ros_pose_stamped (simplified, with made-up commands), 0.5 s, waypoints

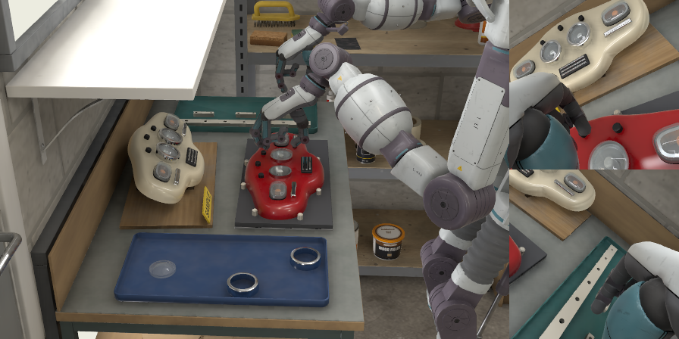R 465 -391 119, 0 0 -100, 98 18 0, 23, tips 21 28 153, 23 88 155, 8 54 93. L 495 -74 83, 0 0 -100, -97 -25 0, 33, tips 24 -21 138, 24 -94 139, 9 -54 92. Base. Camera 451 1592 925, 6 -88 -48, -100 -6 -1
right_pose: {position: {x: 0.4647, y: -0.3906, z: 0.1192}, orientation: {x: 0.641, y: 0.768, z: -0.002, w: 0.001}}
right_gripper: {position: 0.0229}
right_thumb: {thumb_x: 0.0213, thumb_y: 0.0278, thumb_z: 0.1531}
right_index: {index_x: 0.0225, index_y: 0.0876, index_z: 0.1547}
right_middle: {middle_x: 0.0084, middle_y: 0.0545, middle_z: 0.0929}
left_pose: {position: {x: 0.4946, y: -0.0737, z: 0.0828}, orientation: {x: -0.791, y: 0.612, z: 0.002, w: 0.001}}
left_gripper: {position: 0.0326}
left_thumb: {thumb_x: 0.0237, thumb_y: -0.0213, thumb_z: 0.1377}
left_index: {index_x: 0.0236, index_y: -0.0944, index_z: 0.1393}
left_middle: {middle_x: 0.0085, middle_y: -0.0542, middle_z: 0.0923}
base: {forward: 0.0000, left: 0.0000, turn_left: 0.000}

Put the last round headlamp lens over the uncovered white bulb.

right_pose: {position: {x: 0.4644, y: -0.3901, z: 0.1195}, orientation: {x: 0.641, y: 0.768, z: -0.002, w: 0.001}}
right_gripper: {position: 0.0224}
right_thumb: {thumb_x: 0.0211, thumb_y: 0.0281, thumb_z: 0.1533}
right_index: {index_x: 0.0223, index_y: 0.0880, index_z: 0.1547}
right_middle: {middle_x: 0.0084, middle_y: 0.0551, middle_z: 0.0928}
left_pose: {position: {x: 0.5584, y: 0.1190, z: 0.0955}, orientation: {x: -0.748, y: 0.663, z: 0.002, w: 0.001}}
left_gripper: {position: 0.0319}
left_thumb: {thumb_x: 0.0236, thumb_y: -0.0213, thumb_z: 0.1376}
left_index: {index_x: 0.0233, index_y: -0.0946, index_z: 0.1393}
left_middle: {middle_x: 0.0086, middle_y: -0.0543, middle_z: 0.0924}
base: {forward: 0.0000, left: 0.0001, turn_left: 0.000}
